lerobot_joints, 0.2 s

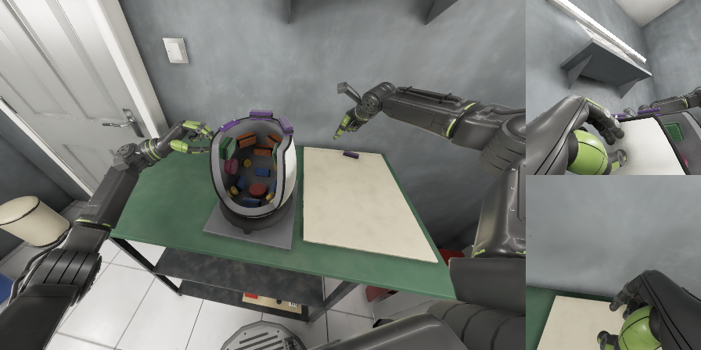R joints 114 57 -121 69 84 -49 66, 640 -465 147, 21 26 -94, 74 -67 -2, 18, tips 15 24 124, 15 69 125, 6 44 74, -10 40 66, -21 39 59. L joints 57 20 -34 62 141 -70 -54, 548 20 232, -27 -91 -32, -32 40 -86, 12, tips 15 -33 125, 24 -60 125, 6 -60 125, -10 -40 66, -21 -39 59. Torso joints 431. Base. Camera 105 -22 500, 71 -18 -68, -24 -97 0
{"right_j1.pos": 113.7, "right_j2.pos": 56.9, "right_j3.pos": -120.8, "right_j4.pos": 69.1, "right_j5.pos": 83.9, "right_j6.pos": -49.4, "right_j7.pos": 65.9, "right_grip.pos": 18, "right_thumb_x.pos": 15.0, "right_thumb_y.pos": 24.0, "right_thumb_z.pos": 124.2, "right_index_x.pos": 14.9, "right_index_y.pos": 69.5, "right_index_z.pos": 125.3, "right_middle_x.pos": 6.4, "right_middle_y.pos": 43.8, "right_middle_z.pos": 74.4, "right_ring_x.pos": -9.6, "right_ring_y.pos": 40.5, "right_ring_z.pos": 66.3, "right_little_x.pos": -21.2, "right_little_y.pos": 39.1, "right_little_z.pos": 59.4, "left_j1.pos": 57.2, "left_j2.pos": 19.8, "left_j3.pos": -34.3, "left_j4.pos": 61.6, "left_j5.pos": 141.4, "left_j6.pos": -70.0, "left_j7.pos": -54.0, "left_grip.pos": 13, "left_thumb_x.pos": 14.6, "left_thumb_y.pos": -33.1, "left_thumb_z.pos": 124.5, "left_index_x.pos": 24.0, "left_index_y.pos": -60.4, "left_index_z.pos": 125.4, "left_middle_x.pos": 6.5, "left_middle_y.pos": -60.0, "left_middle_z.pos": 125.3, "left_ring_x.pos": -9.6, "left_ring_y.pos": -40.2, "left_ring_z.pos": 66.4, "left_little_x.pos": -21.5, "left_little_y.pos": -39.4, "left_little_z.pos": 59.3, "t1.pos": 430.7, "forward.pos": 0.0, "left.pos": 0.0, "turn_left.pos": 0.0}

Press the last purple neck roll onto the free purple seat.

{"right_j1.pos": 108.5, "right_j2.pos": 53.8, "right_j3.pos": -121.3, "right_j4.pos": 59.2, "right_j5.pos": 82.8, "right_j6.pos": -48.8, "right_j7.pos": 58.3, "right_grip.pos": 18, "right_thumb_x.pos": 15.1, "right_thumb_y.pos": 24.0, "right_thumb_z.pos": 124.2, "right_index_x.pos": 15.0, "right_index_y.pos": 69.5, "right_index_z.pos": 125.4, "right_middle_x.pos": 6.3, "right_middle_y.pos": 43.9, "right_middle_z.pos": 74.2, "right_ring_x.pos": -9.7, "right_ring_y.pos": 40.0, "right_ring_z.pos": 65.8, "right_little_x.pos": -20.6, "right_little_y.pos": 38.6, "right_little_z.pos": 59.4, "left_j1.pos": 57.2, "left_j2.pos": 19.8, "left_j3.pos": -34.3, "left_j4.pos": 61.6, "left_j5.pos": 141.4, "left_j6.pos": -70.0, "left_j7.pos": -54.0, "left_grip.pos": 12, "left_thumb_x.pos": 14.6, "left_thumb_y.pos": -33.3, "left_thumb_z.pos": 124.5, "left_index_x.pos": 23.9, "left_index_y.pos": -60.3, "left_index_z.pos": 125.3, "left_middle_x.pos": 6.5, "left_middle_y.pos": -60.2, "left_middle_z.pos": 125.4, "left_ring_x.pos": -9.6, "left_ring_y.pos": -40.3, "left_ring_z.pos": 66.7, "left_little_x.pos": -21.4, "left_little_y.pos": -39.1, "left_little_z.pos": 59.4, "t1.pos": 430.6, "forward.pos": 0.0, "left.pos": 0.1, "turn_left.pos": 0.0}
